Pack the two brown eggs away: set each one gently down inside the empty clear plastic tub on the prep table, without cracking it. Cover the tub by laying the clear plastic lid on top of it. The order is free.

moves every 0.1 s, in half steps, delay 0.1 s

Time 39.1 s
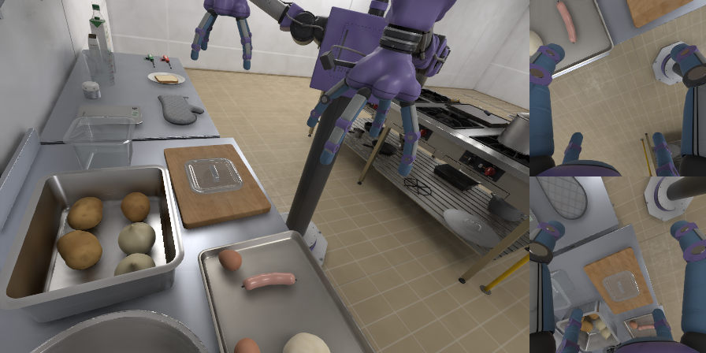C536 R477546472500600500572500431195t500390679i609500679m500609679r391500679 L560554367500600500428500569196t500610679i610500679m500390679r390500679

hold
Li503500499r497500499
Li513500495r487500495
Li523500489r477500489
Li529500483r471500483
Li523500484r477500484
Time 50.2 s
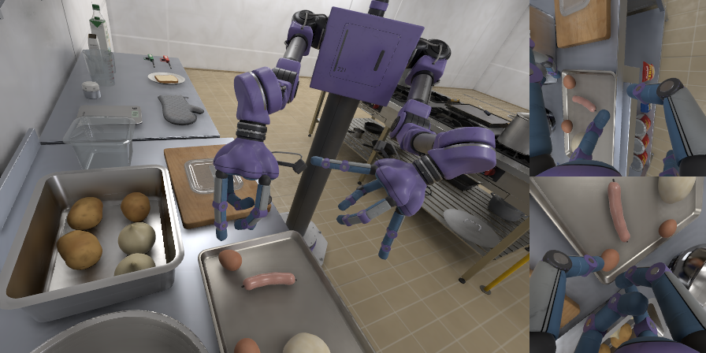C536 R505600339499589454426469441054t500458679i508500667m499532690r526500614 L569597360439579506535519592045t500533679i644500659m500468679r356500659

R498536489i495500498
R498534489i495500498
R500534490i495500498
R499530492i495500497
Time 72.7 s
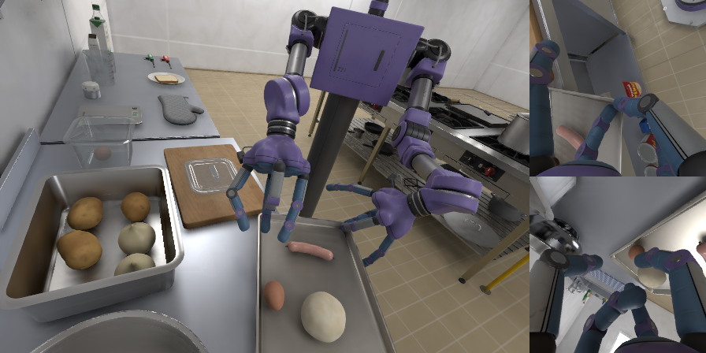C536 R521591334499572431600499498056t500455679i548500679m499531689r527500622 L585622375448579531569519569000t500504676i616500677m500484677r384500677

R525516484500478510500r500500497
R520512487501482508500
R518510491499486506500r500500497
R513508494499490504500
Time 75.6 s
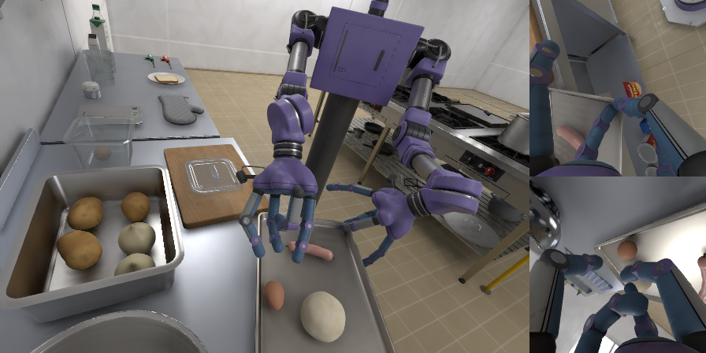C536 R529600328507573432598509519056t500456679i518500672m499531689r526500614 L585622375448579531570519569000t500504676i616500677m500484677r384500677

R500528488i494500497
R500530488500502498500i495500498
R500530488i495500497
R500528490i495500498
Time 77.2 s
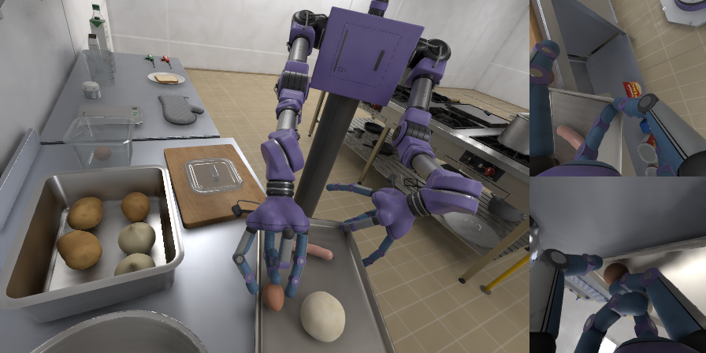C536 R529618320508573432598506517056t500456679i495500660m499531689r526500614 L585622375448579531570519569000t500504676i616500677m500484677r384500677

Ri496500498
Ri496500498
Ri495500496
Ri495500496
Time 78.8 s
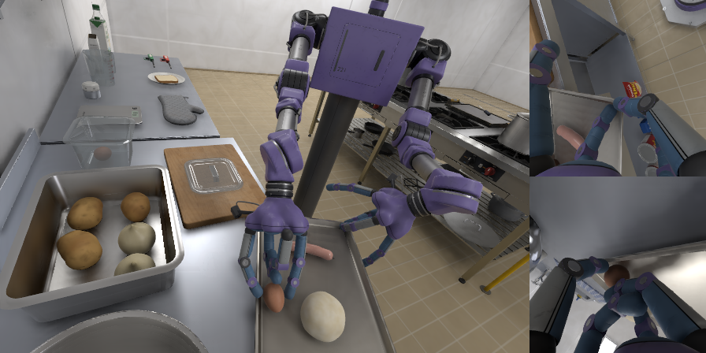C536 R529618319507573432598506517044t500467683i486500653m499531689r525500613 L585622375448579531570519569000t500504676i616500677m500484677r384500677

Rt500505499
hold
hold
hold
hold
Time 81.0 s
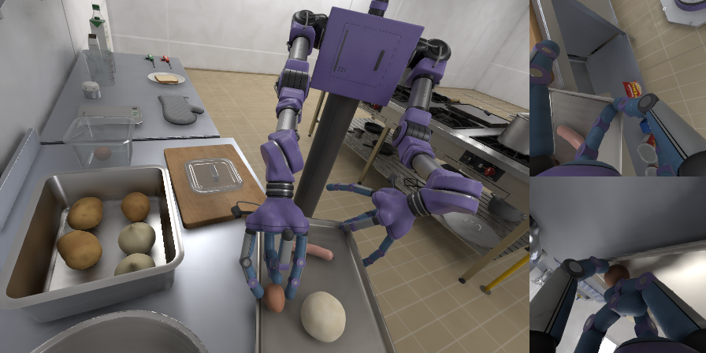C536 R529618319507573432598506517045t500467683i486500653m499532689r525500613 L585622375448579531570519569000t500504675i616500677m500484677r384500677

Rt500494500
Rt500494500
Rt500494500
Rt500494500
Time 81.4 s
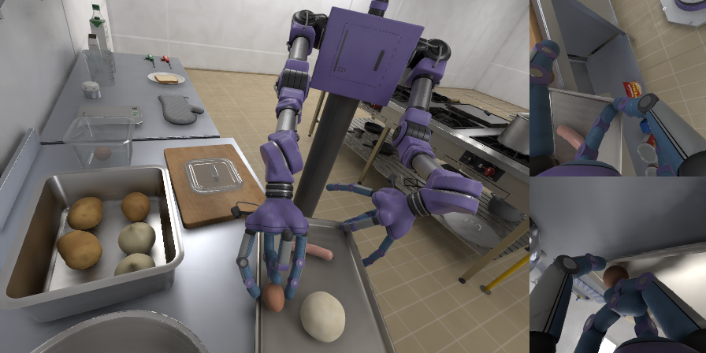C536 R529619320507573432598506517051t500461683i486500653m499532689r525500613 L585622375448579531570519569000t500504675i616500677m500484677r384500677

Rt500494500
Rt500494500
Rt500496499
R500500498499500504500t500499499
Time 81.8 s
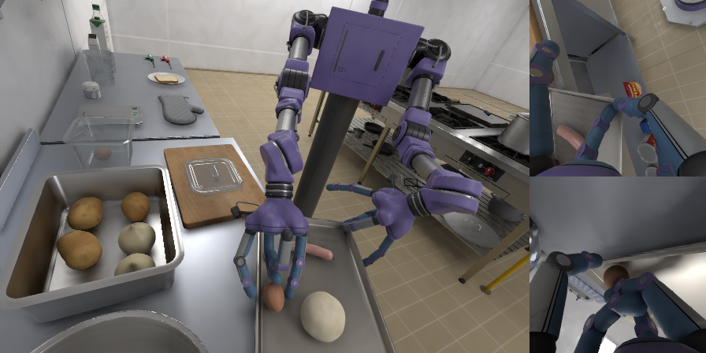C536 R529619320507573432598506517059t500453683i486500653m499532689r525500613 L585622375448579531570519569000t500504675i616500677m500484677r384500677

R500500498498498510500t500502499
R503498496498496514500t500504498
R503498496498494514500
R503498496498494512500t500503498
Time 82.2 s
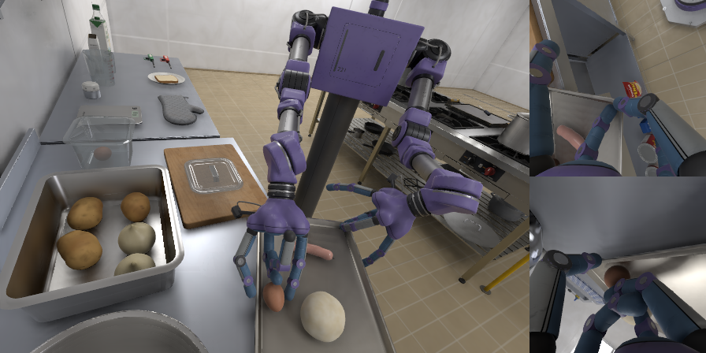C536 R529619319504573431598512519058t500454681i486500653m499532689r525500613 L585622375448579531570519569000t500504675i616500677m500484677r384500677

R500500498498496510500t500503498
R500500500499498508500t500502499
hold
hold
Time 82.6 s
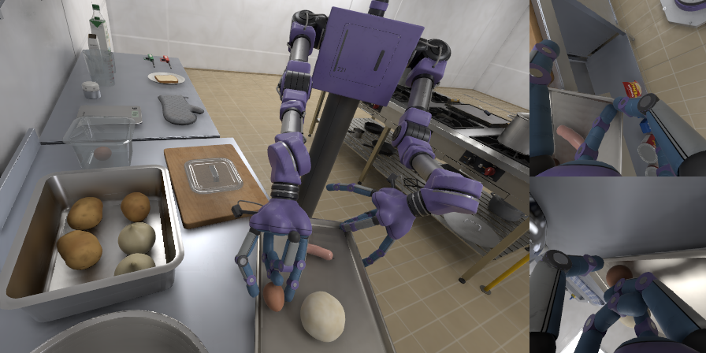C536 R529618319501572431596520522054t500458679i486500653m499532689r525500613 L585622375448579531570519569000t500504675i616500677m500484677r384500677

hold
Rt500503502
Rt500504501
Rt500504501
Rt500504501
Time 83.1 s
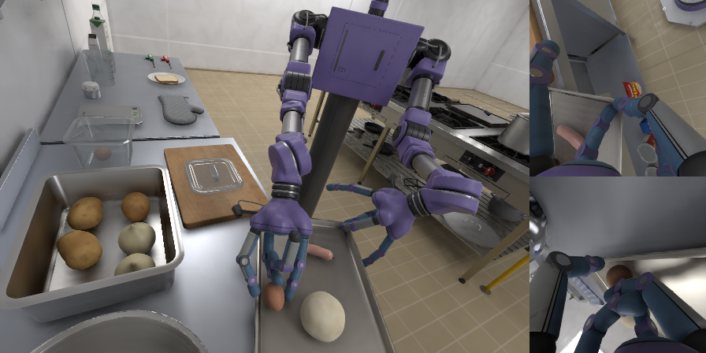C536 R529618319501572431596520522052t500460680i486500653m499532689r525500613 L585622375448579531570519569000t500504675i616500677m500484677r384500677

Rt500504501
Rt500504501
Rt500503502
Rt500503502
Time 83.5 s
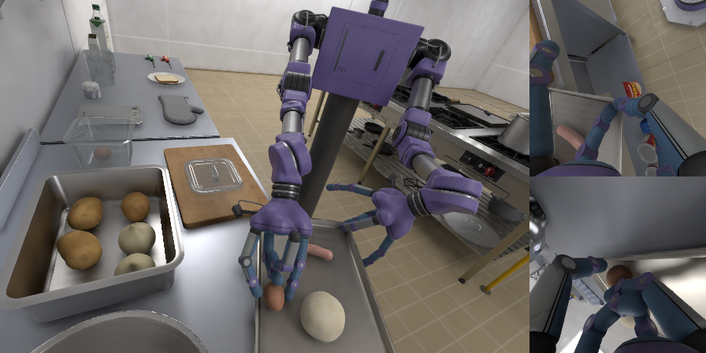C536 R529618319501572431596520522047t500465681i486500653m499532689r525500613 L585622375448579531570519569000t500504675i616500677m500484677r384500677

Rt500505501
Rt500508499
Rt500511497
Rt500512496
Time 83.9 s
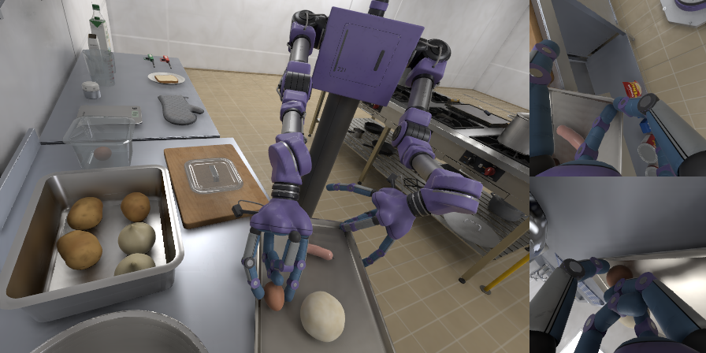C536 R529618319501572431596520522042t500470683i486500653m499532689r525500613 L585622375448579531570519569000t500504675i616500677m500484677r384500677

Rt500511496
Rt500511495
Rt500511495
Rt500511495
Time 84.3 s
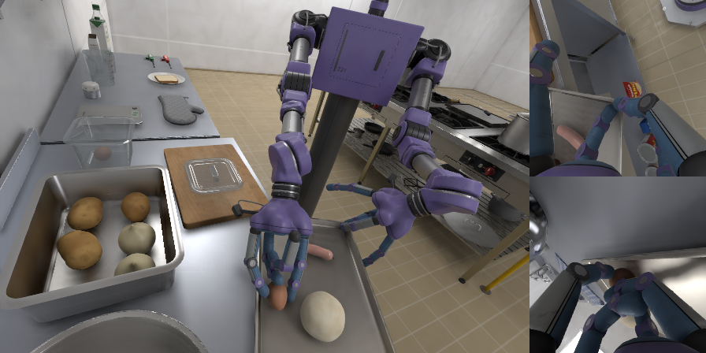C536 R529618319501572431596520521036t500480680i486500653m498536690r525500613 L585622375448579531570519569000t500504675i616500677m500484677r384500677

Rt500511495
R500500500t500511494
R500490500t500511494
R500474498
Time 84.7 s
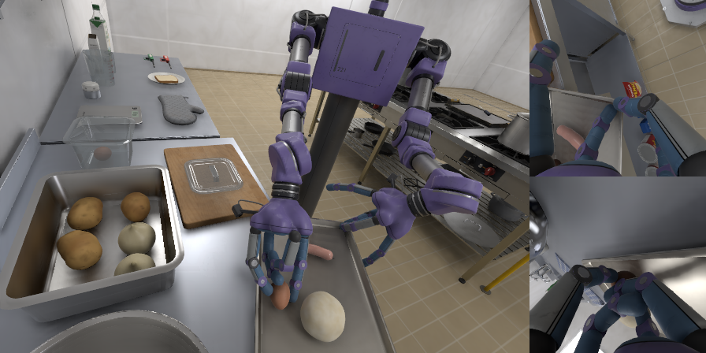C536 R529618319501572431596520521034t500488677i486500653m498541691r525500613 L585622375448579531570519569000t500504675i616500677m500484677r384500677

R498452500502498500500
R493438503502496500500
R480426511504494503500
R468420521507492505500
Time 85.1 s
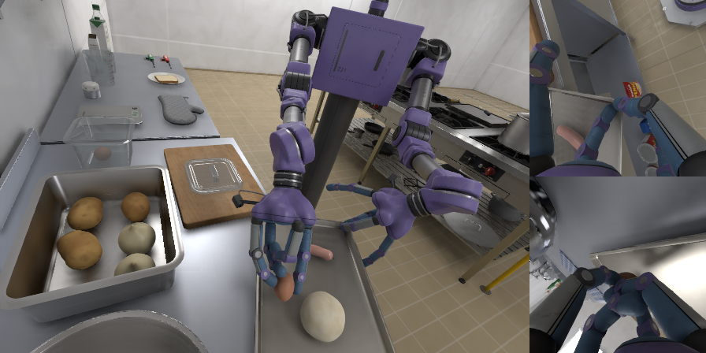C536 R528609319501573431595520523033t500491675i486500653m498544692r525500613 L585622375448579531570519569000t500504675i616500677m500484677r384500677

R455416529509488506500
R445420536509486508500
R434428542509486508500
R427440547511486508500
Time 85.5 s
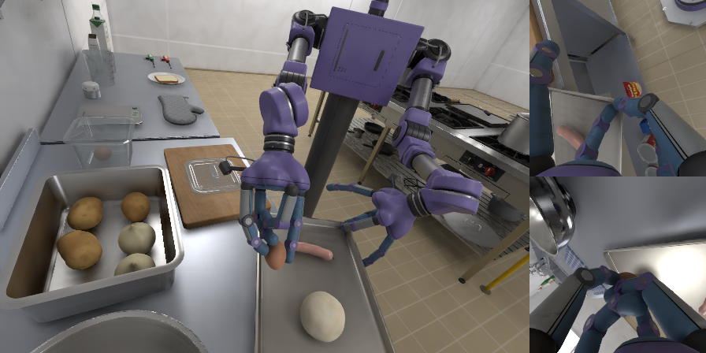C536 R520592325503576435592523531033t500491675i486500653m498544692r525500613 L585622375448579531570519569000t500504675i616500677m500484677r384500677

R420454552511486506500 Lt499486490m501524484
R418466555511486506500
R416478557511486506500 L498500500500498500500
R413484559511486508500 L496500499
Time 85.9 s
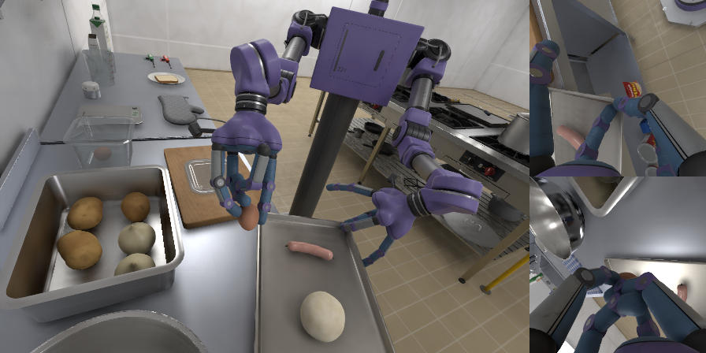C536 R504582336505581441587525542033t500492675i486500653m498544692r525500613 L585622375448579531570519569000t500504675i616500677m500484677r384500677

R413490561511486508500 L490500500500498500500
R413492561511486506500 L486500500500496500500
R411494558509486506500 L482500501500494500500
R413494559509486506500 L478500500500492500500
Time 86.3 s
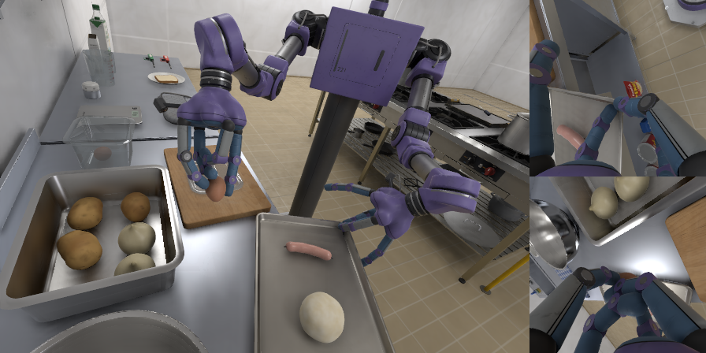C536 R486580349506585448581526553033t500492675i486500653m498545692r525500613 L584622375447579530568519570000t500504676i616500677m500485677r384500677

R413496559511486508500 L472500499500492500500
R413494559509486508500 L468500499500490500500
R415494559509486506500 L466500498500490500500
R413494559509486506500 L462500498500488500500
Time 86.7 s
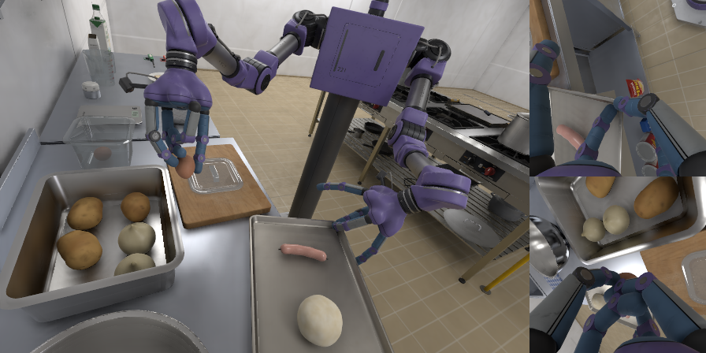C536 R467578362507589454573527562033t500492675i486500653m498545692r525500613 L578622375445579526564519575000t500504676i616500677m500485677r384500677

R414494557509486508500 L460500495500486500500
R413494559509488508500 L458500495500486500500
R415494559509488508500 L456500495500486500500
R416496557509488508500 L456500495500486500500
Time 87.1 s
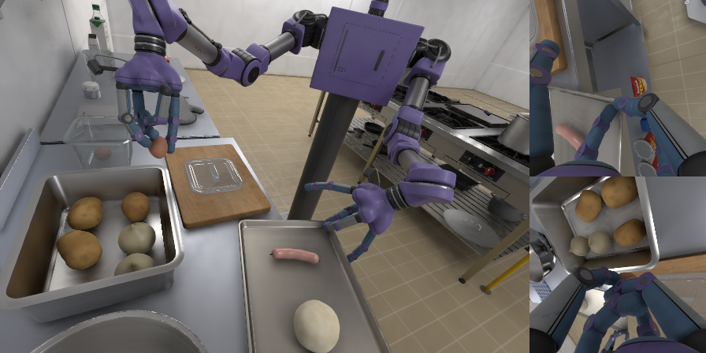C536 R449577375507592461565526571033t500492675i486500653m498545692r525500613 L570622374443579521556519580000t500504676i616500677m500485677r384500677

R414496557509488508500 L457500493500486500500
R414494557507488507500 L457500491498486500500
R416496557507488507500 L458500487498486500500
R420498556507488507500 L460500487500486500500
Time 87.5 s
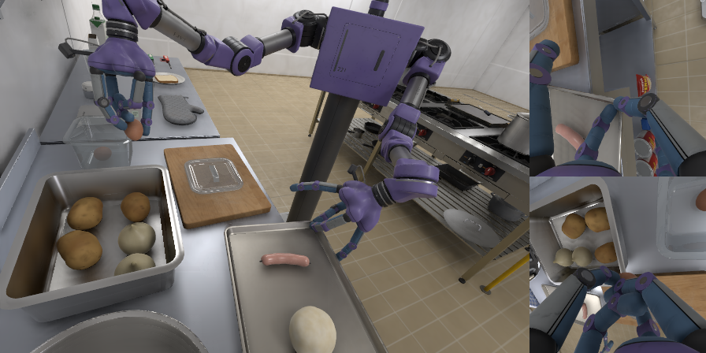C536 R430576388505594467557525578033t500492675i486500653m498545692r525500613 L560622372441580515548519586000t500504676i616500677m500485677r384500677

R426498553507490507500 L464500484500488500500
R433498550505490507500 L466500482500490500500
R440498543503492507500 L471500481500490500500
R449498538503494507500 L475500480498492500500
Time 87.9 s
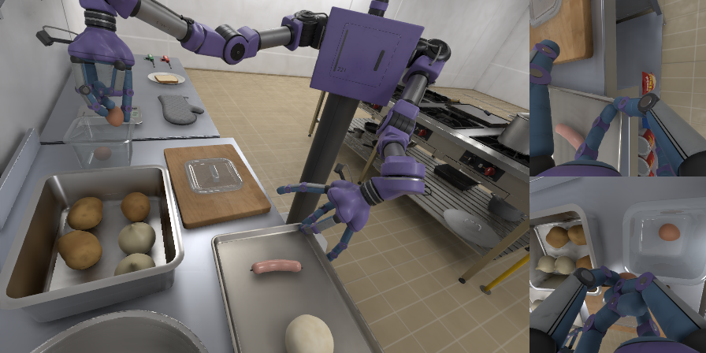C536 R414576400504596471549523584033t500492675i486500653m498545692r525500613 L552622369440580511540518590000t500504676i616500677m500485677r384500677

R458496534503494507500 L481500479498494502500
R465498529503496505500 L487500480
R479500517502498502500 L493500483500496500500
R493500505 L494500485
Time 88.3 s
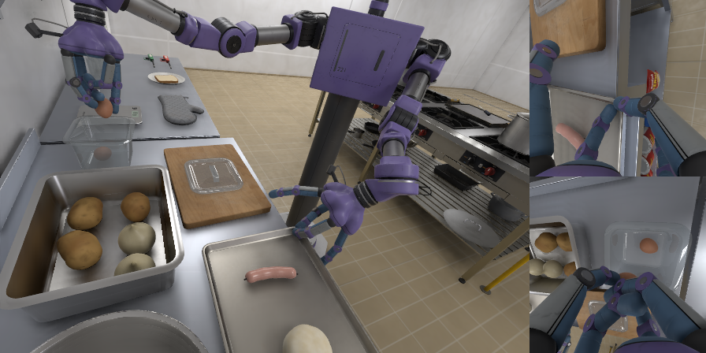C536 R405576408501596473544523587033t500492675i486500653m498545692r525500613 L548622365440579508536519591000t500504676i616500677m500485677r384500677

L496500487
hold
L499500496
hold
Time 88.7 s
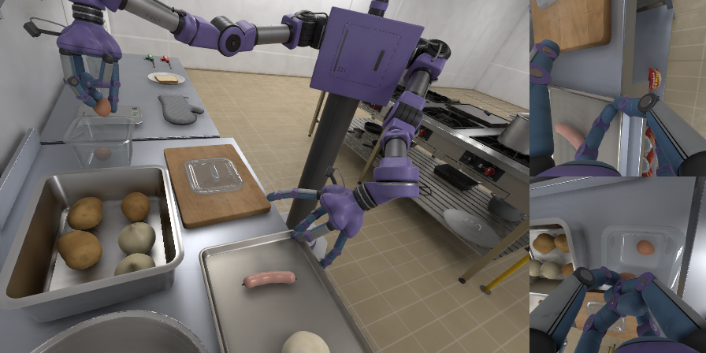C536 R404576408501596473544523587033t500492675i486500653m498545692r525500613 L547622362440579507535519592000t500504676i616500677m500485677r384500677

hold
hold
R500516498496500499500 Lt500488492m501519489
R499538496494502499500 Lt500495497m500508496
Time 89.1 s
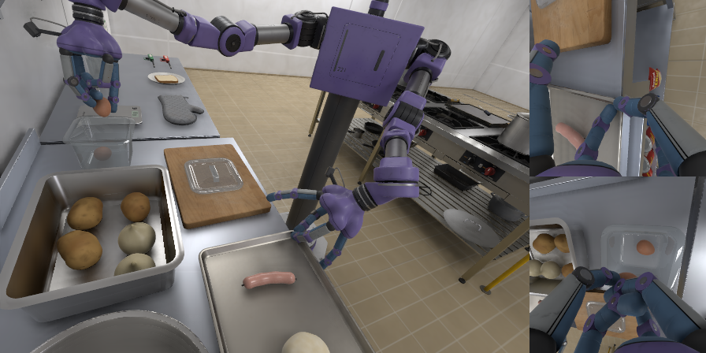C536 R404576408501596473544523587033t500492675i486500653m498545692r525500613 L547622362440579507535519592000t500504676i616500677m500485677r384500677

R497558495492504497500 Lt500501500m500499500
R497568495490504496500 Lt500503500m500497500
R497578495 Lt500505500m500495500
R498582498496502499500 Lt500519501i514500493m500483500r486500493
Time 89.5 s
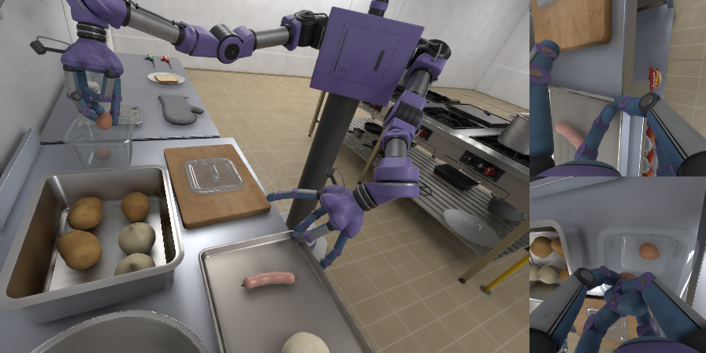C536 R404587407502595468546527584033t500492675i486500653m498545692r525500613 L547622362440579507535519592004t500506676i616500677m500482678r384500677

R500578498 Lt500524502i520500489m500481500r480500489
R500570500 Lt500520502i523500486m500488501r477500486
R500558500 Li515500489m500497501r485500489
R500550500 Lt500504501i511500491r489500491
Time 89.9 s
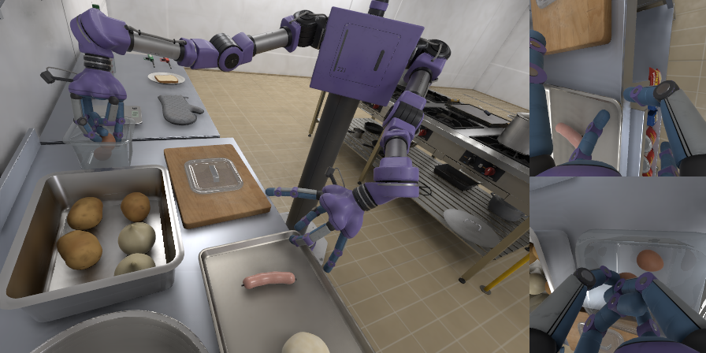C536 R403604407502594467547528584033t500492675i486500653m498545692r525500613 L547622362440579507535519592043t500528678i634500667m500466678r366500667

R500538500 Lr493500494
R500528500 Li505500496
R498516500
Li501500499
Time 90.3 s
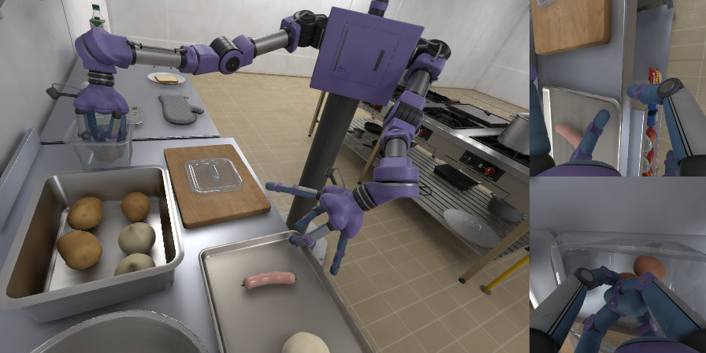C536 R403612407502594467547528584033t500492675i486500653m498545692r525500613 L547622362440579507535519592045t500532679i645500659m500468679r355500658

hold
hold
Li503500497
hold
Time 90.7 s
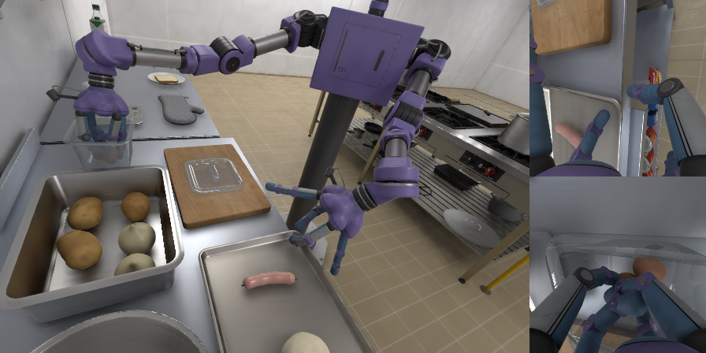C536 R403613407502594467547528584033t500492675i486500653m498545692r525500613 L547622362440579507535519592045t500532679i643500660m500468679r354500658

hold
hold
hold
R500504500
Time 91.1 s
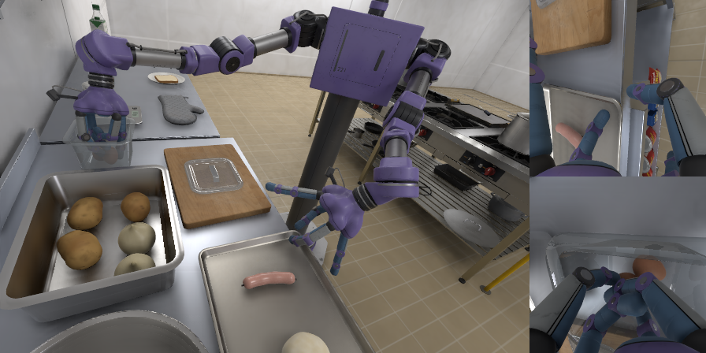C536 R403613407502594467547528584033t500492675i486500653m498545692r525500613 L547622362440579507535519592045t500532679i643500660m500468679r354500658

R500508500
R502508500
R500508500
R500508500
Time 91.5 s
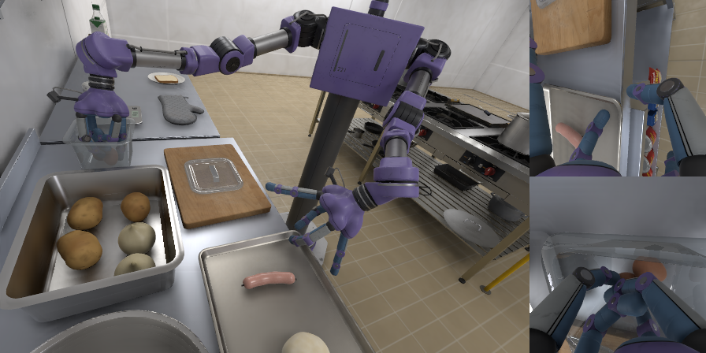C536 R403614407502594467547528584033t500492675i486500653m498545692r525500613 L547622362440579507535519592045t500532679i643500660m500468679r354500658

R500508500
R500508500
R500500500
hold
